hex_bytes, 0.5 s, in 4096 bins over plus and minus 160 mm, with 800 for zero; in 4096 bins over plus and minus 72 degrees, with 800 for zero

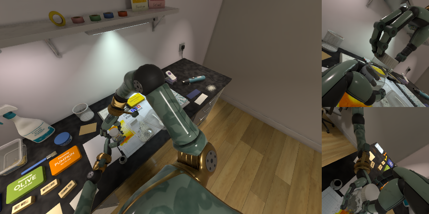R -220 464 233, -5 100 -1, -73 -4 -69, 36, tips 12 13 104, 18 61 105, 3 62 105. L -200 529 252, 76 13 64, 64 5 -77, 19, tips 13 -24 103, 17 -57 103, 3 -53 104. Camera 1386, 0 76 65, 100 0 0

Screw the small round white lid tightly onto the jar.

7F17F780E800800800BBF800800800800800800800800800800800800800800800F40800800800800800800800800800
